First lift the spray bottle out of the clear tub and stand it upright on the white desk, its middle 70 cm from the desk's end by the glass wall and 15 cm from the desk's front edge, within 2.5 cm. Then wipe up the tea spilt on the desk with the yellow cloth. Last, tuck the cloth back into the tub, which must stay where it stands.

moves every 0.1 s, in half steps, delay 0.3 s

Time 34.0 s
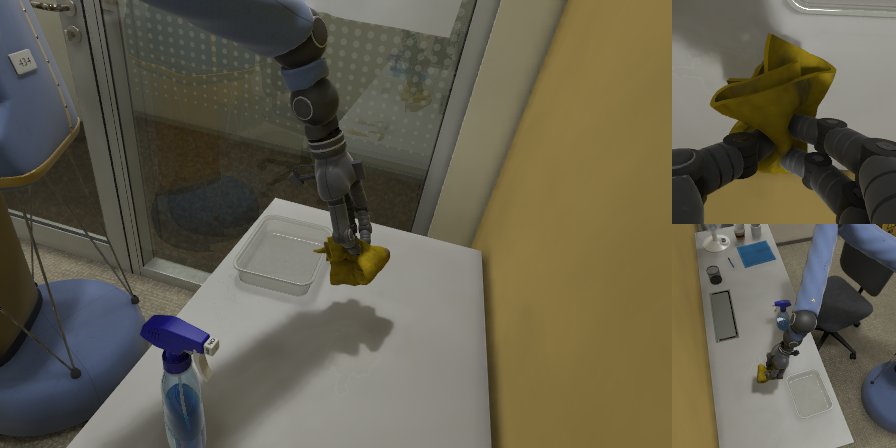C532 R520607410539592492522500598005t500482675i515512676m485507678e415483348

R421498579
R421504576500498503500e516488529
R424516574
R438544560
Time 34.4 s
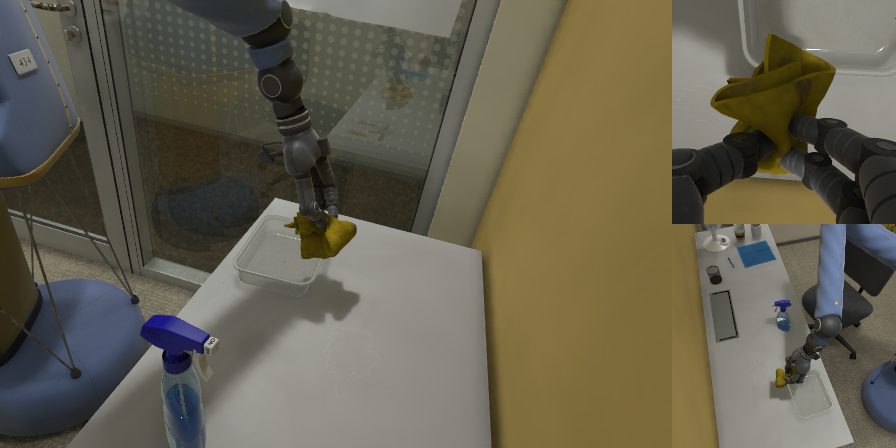C532 R504606426539592491522500598005t500482675i515512676m485507678e416477354

R455574546503500503500
R477592525
R489598508
R496590501e542562504
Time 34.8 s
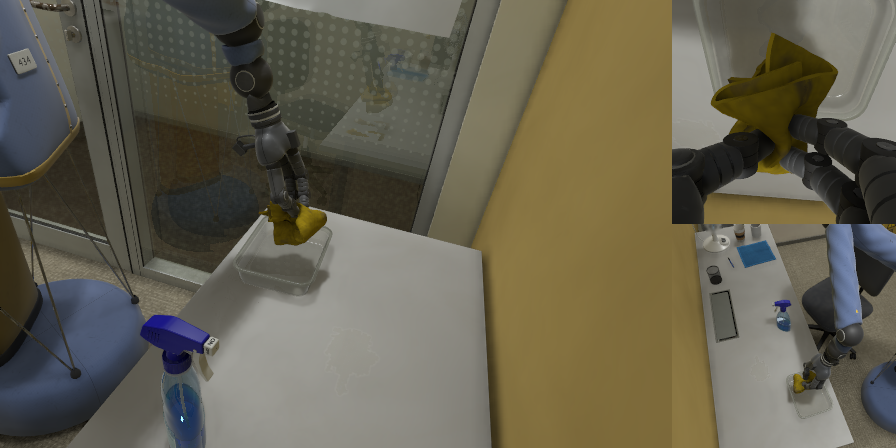C532 R491615439538592492521500598005t500482675i515512676m485507678e423477363

R496578501
R496560501
R496542501
R497520503
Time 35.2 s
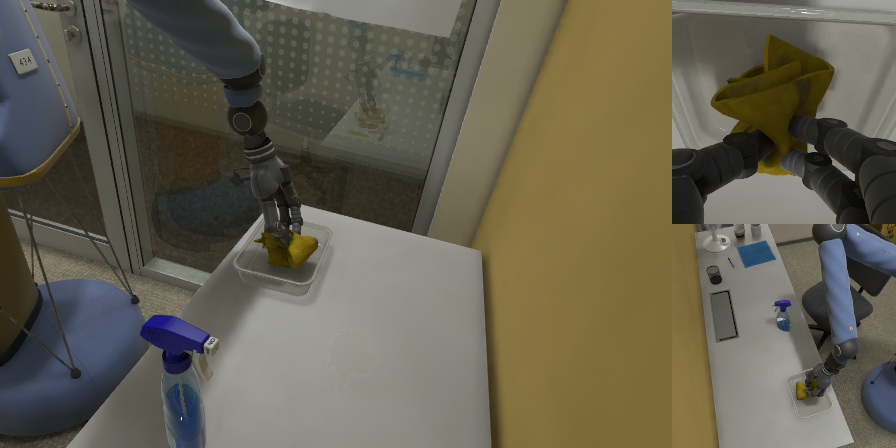C532 R490633440537593492521500598005t500482675i515512676m485507678e430485365

hold
hold
hold
Rt500526487m500477488
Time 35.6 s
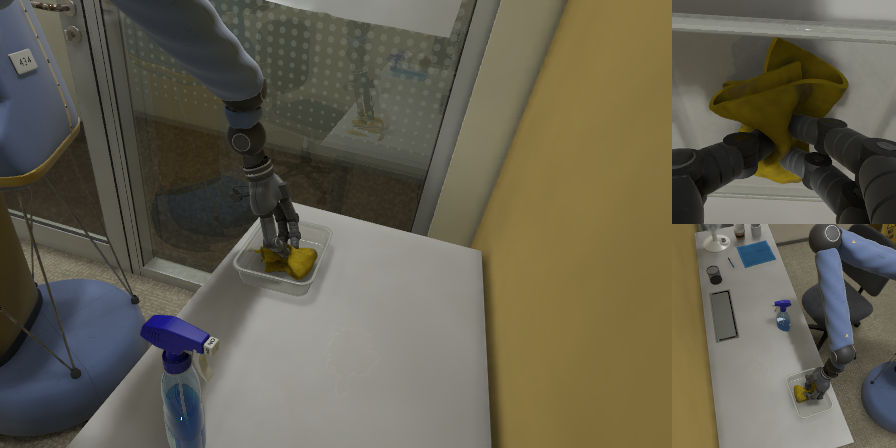C532 R490641440537593493521499598005t500482675i515512676m485507678e435491367

Rt500516492i500493496m500489493
R499496501t500495499i500512501m500513499
Rt500481501i500524502m500528500
Rt500477502i500525502m500528500
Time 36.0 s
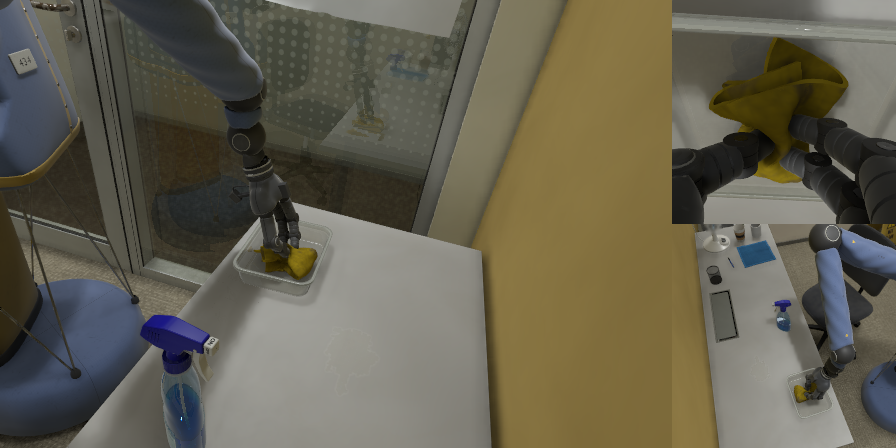C532 R490641440537593493521499598006t500482675i515512676m485507678e435491367

Rt500481502i500518501m500523500
Rt500493501i500507500m500510500
Rt500499500i500501500m500503500
R499496501
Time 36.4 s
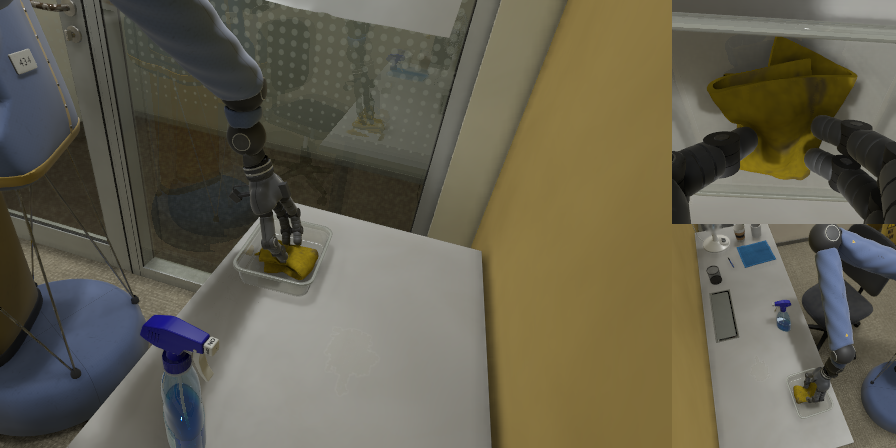C532 R490641440537593493521499598053t500461676i515537678m485535678e435491367

Rt500505499i500496500m500496500
R499494501t500509498i500494499m500493499
R499492501t500509498i500493499m500493499
R497490500t500506500
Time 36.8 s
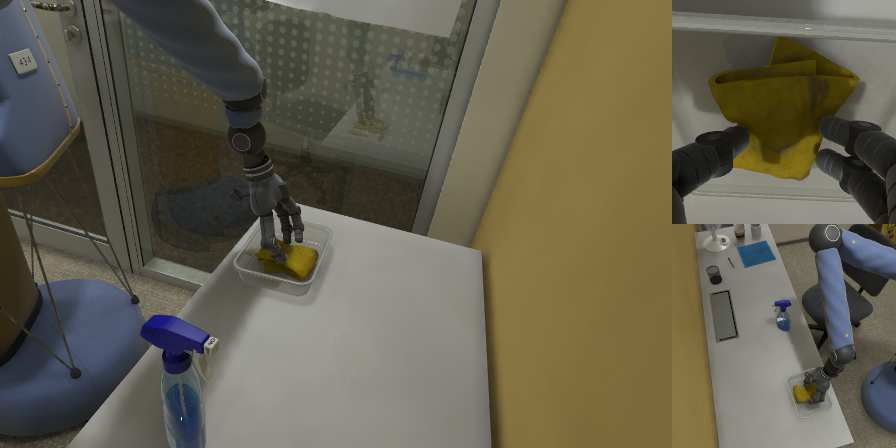C532 R490641440537593493521499598055t500460676i515538678m485538678e435491367

R496488501t500502500i500497500m500497500
R497482503t500500501
R494468503t500492501i500507501m500507501
R491454503
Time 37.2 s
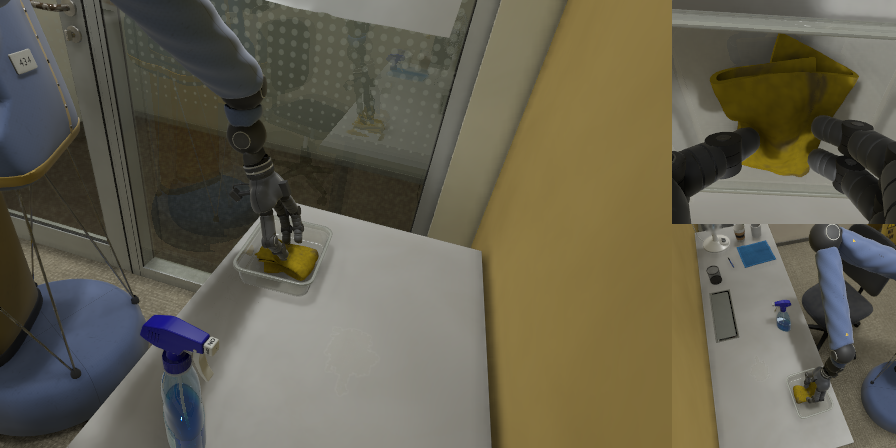C532 R490639440537593493521499598040t500469675i515531677m485531677e434490366

R489436503
R489424503
R487412504e462462481
R486404505e456460481
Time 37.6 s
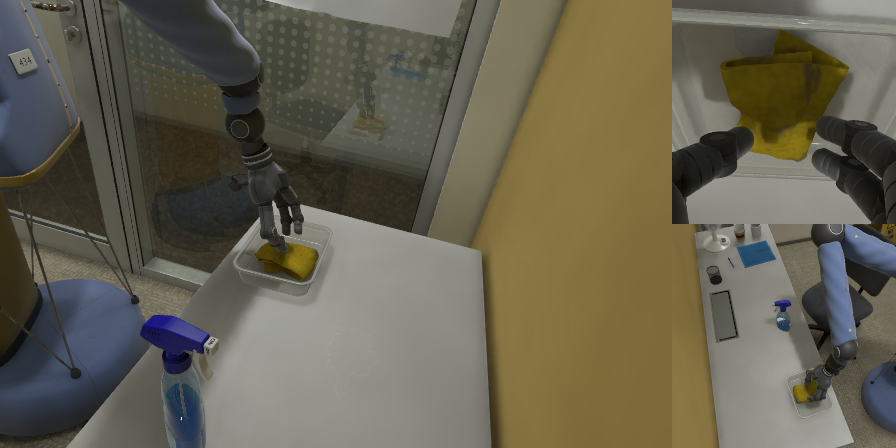C532 R489633440537593493521499598052t500462676i515537678m485537678e431487365

R484406504e459470475
R487412504e469494466
R489424503e476500470
R491442503e479492484
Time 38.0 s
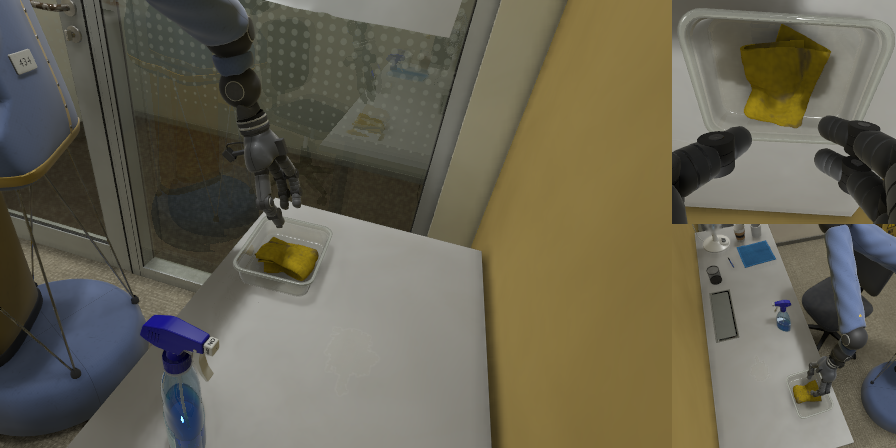C532 R486612441537592493521499598054t500461676i515538678m485538678e421476361

R494462503e487490496
Re497500497
hold
hold
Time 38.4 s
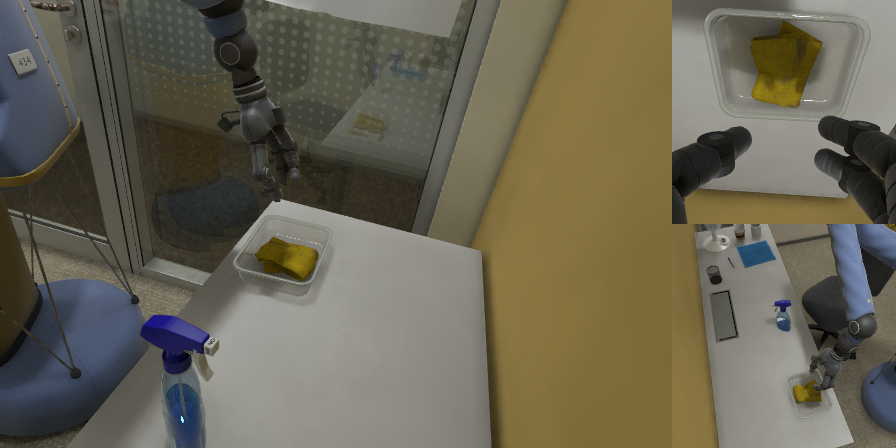C532 R484600441537593493521499598054t500461676i515538678m485538678e416474357

hold
hold
hold
hold
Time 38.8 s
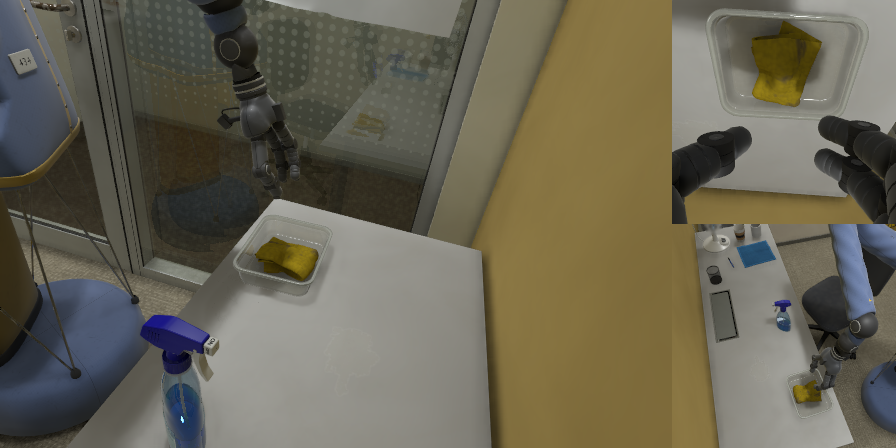C532 R484600441537593493521499598054t500461676i515538678m485538678e416474357

hold
hold
hold
hold
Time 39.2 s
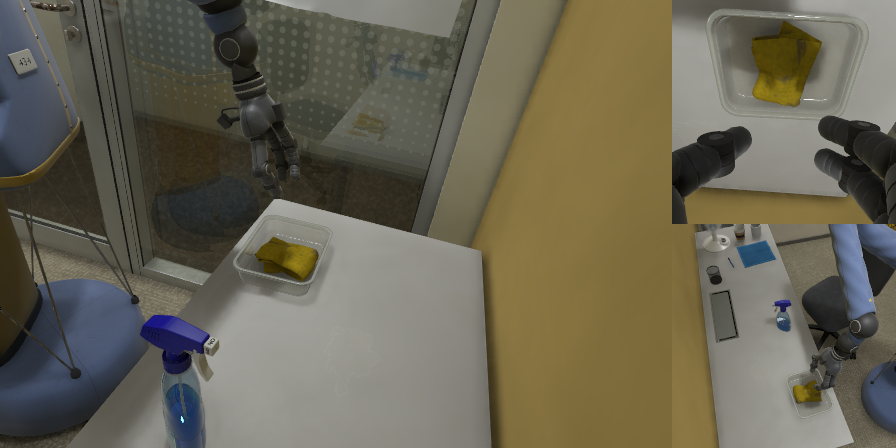C532 R484600441537593493521499598054t500461676i515538678m485538678e416474357

hold
hold
hold
hold
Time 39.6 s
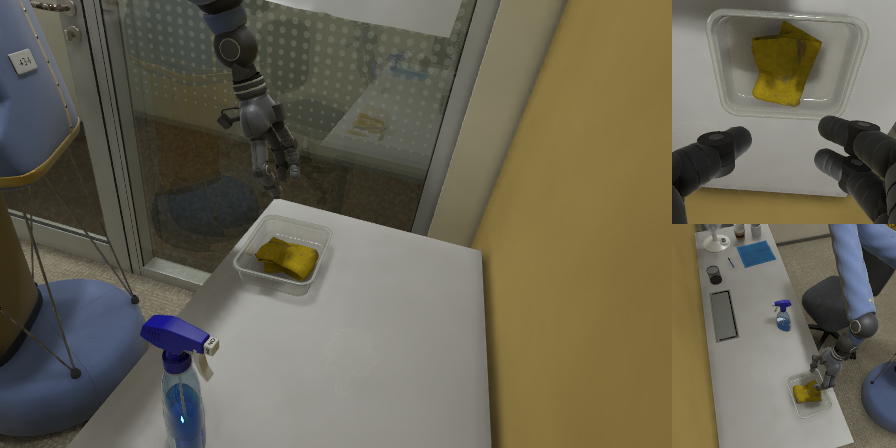C532 R484600441537593493521499598054t500461676i515538678m485538678e416474357

hold
hold
hold
hold
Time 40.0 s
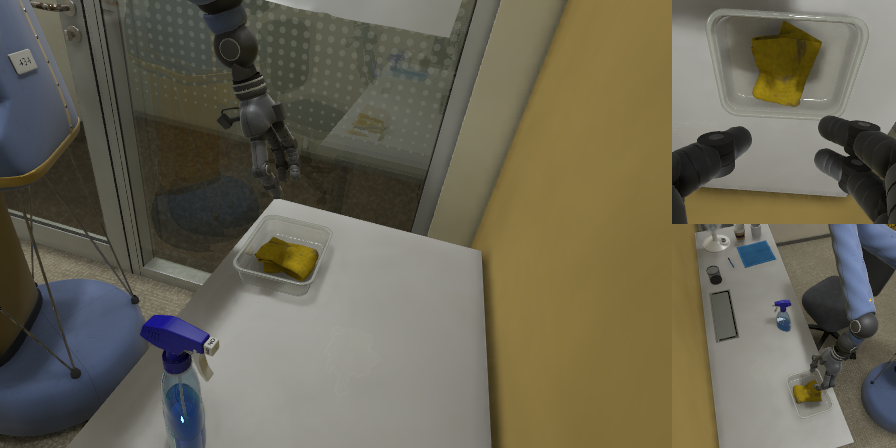C532 R484600441537593493521499598054t500461676i515538678m485538678e416474357

done
